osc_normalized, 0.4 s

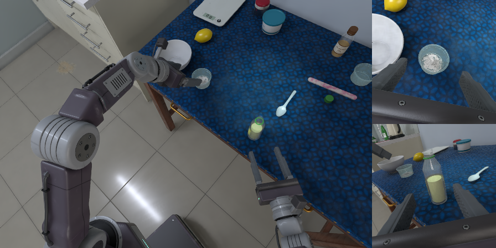R 598 51 72, 53 83 -18, 84 -54 0, 68. L 611 421 118, 64 3 -77, 6 -100 1, 94. Camera 347 2 774, 18 38 -91, 75 -65 -12

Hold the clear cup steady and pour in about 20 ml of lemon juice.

[0.068, 0.084, -0.025, -0.003, 0.001, -0.040, -0.23, 0.087, 0.015, -0.108, -0.001, 0.058, 0.023, -0.71]
